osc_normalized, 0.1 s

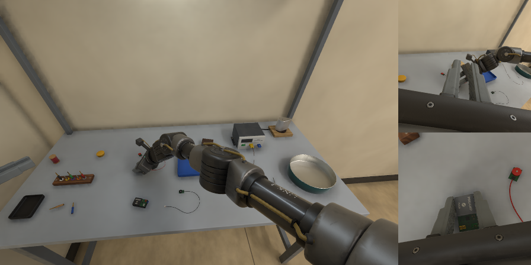R 666 187 20, 27 66 -70, 93 -38 0, 29. L 495 393 293, 71 -70 -8, -69 -72 10, 14. Camera 133 -12 647, 75 -13 -65, -16 -99 0

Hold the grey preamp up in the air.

[0.015, -0.015, 0.062, 0.013, 0.017, -0.065, 0.99, 0.033, -0.055, -0.027, -0.031, 0.078, 0.020, 0.74]
